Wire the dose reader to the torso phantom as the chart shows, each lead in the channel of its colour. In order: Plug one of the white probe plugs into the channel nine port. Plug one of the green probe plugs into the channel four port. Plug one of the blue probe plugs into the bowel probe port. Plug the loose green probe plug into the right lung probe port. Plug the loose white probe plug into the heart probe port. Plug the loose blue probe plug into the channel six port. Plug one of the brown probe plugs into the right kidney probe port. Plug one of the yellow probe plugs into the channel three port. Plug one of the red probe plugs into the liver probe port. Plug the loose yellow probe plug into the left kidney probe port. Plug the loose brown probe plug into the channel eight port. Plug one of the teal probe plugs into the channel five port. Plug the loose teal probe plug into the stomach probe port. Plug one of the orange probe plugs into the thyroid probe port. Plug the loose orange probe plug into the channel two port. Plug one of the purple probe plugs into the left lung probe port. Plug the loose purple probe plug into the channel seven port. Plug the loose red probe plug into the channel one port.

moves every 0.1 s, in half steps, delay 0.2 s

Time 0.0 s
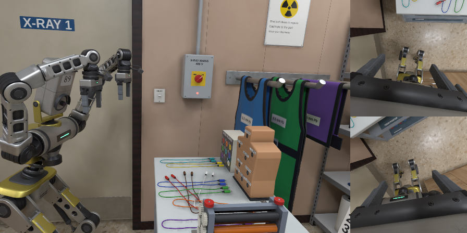C513 R413552486500600500489500401110e362526444 L434547544500600500490500401110e386527584

hold
R500496500 L500496500
R500486500e500486500 L500486500e500486500
R500474500e500470500 L500474500e500470502
R500462500e500460500 L500462500e500460502
R500452500e502458502 L500452500e501458496
R500450500e502458502 L500448500e498456489
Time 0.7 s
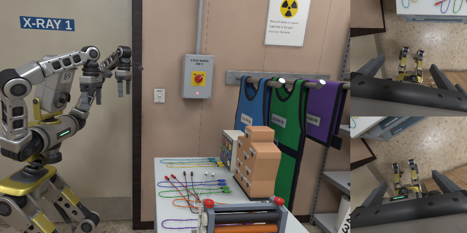C513 R413546486500600500489500401110e362520444 L434542544500600500490500401110e386522584

R500452500e502458502 L500452500e494456489
R500456500e502460502 L500458500e495458495
R500464500e500460500 L500462500e501462504
R500464500e500460498 L500464500e503462505
R500462500e500460498 L500462500e502460502
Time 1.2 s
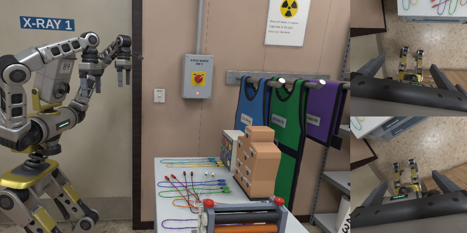C513 R413534486500600500489500401110e362509445 L434529544500600500489500401110e385510583

R500458500e500460500 L500458500e498458498
R500458500e500458500 L500458500e498458498
R500460500e500458500 L500460500e502460502
R500462500e500458500 L500462500e501460504
R500464500e498460498 L500464500e505462507
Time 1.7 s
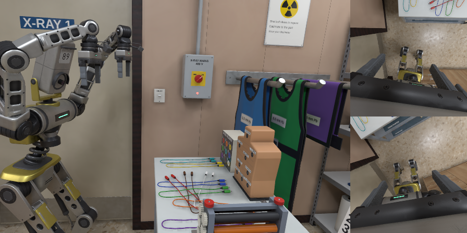C513 R413523486500600500489500401110e362498444 L434518544500600500490500401110e385499583

R500470500e497460495 L500470500e502462511
R500482500e499474496 L500482500e499472508
hold
hold
hold
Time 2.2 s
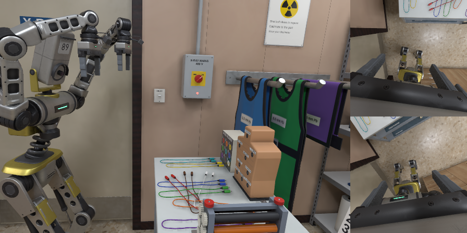C513 R413516486500600500489500401110e362490444 L434511544500600500490500401110e386491585

hold
hold
B500500504
B500500517
B500500535
L499500504 B500500550
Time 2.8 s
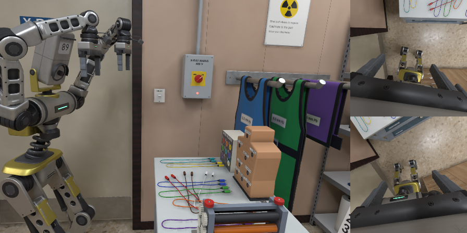C513 R413516488500600500491500400110e364490444 L434511546500600500492500400110e384491586

R501500504 B500500557
B500500556
B500500547
B500500531
B501500512
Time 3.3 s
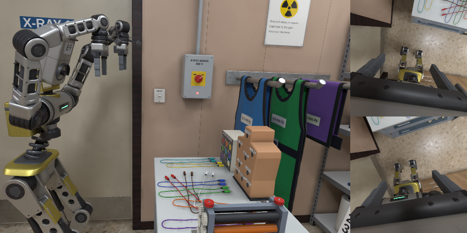C513 R419516504500600500511500401110e379490451 L427511565500600500511500401110e371491594

R499500496 L503500496 B507500501
L503500496 B519500498
B531500500
B542500501
B551500501
